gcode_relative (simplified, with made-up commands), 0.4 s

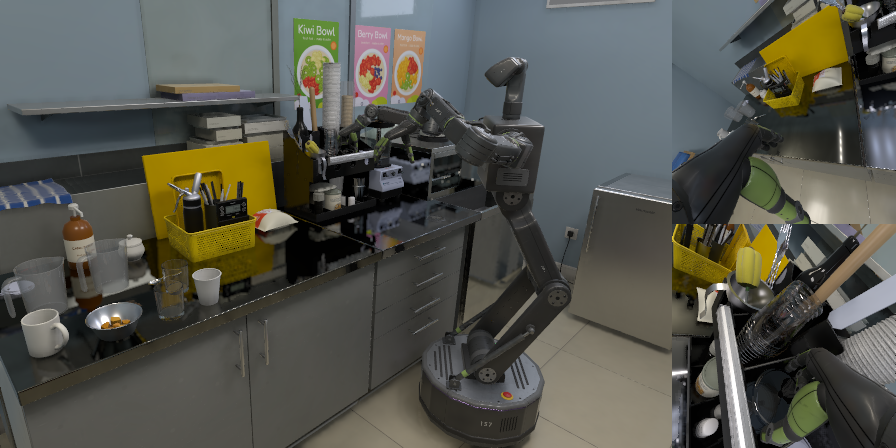R 689 -412 293, 8 -8 -99, 99 14 7, 58, tips 15 -2 124, 15 96 125, 6 44 66, -9 41 59, -21 41 54. L 427 227 391, 0 0 -100, -100 0 0, 96, tips 15 12 123, 21 -106 124, 4 -106 125, -13 -107 122, -28 -104 102. Base. Camera 371 1801 707, 15 -93 -33, -99 -17 2

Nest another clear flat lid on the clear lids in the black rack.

T1 G91 G1 X0.9 Y-2.0 Z-47.7 A0.6 B0.9 C0.0 S42.7
T2 G91 G1 X0.3 Y-0.2 Z-0.1
